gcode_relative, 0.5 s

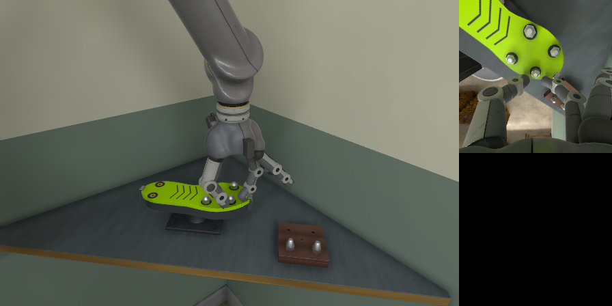R 557 113 108, 0 0 -100, 100 -8 0, 22, tips 0 -24 176, 30 121 160, 0 22 178, -30 123 158. Base. Camera 293 -289 461, 47 75 -47, 84 -54 -1

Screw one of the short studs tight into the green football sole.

G91 G1 X0.5 Y12.5 Z-2.3 A0.0 B0.1 C4.8 S24.6
M100 (index) 0.0 0.9 -0.6
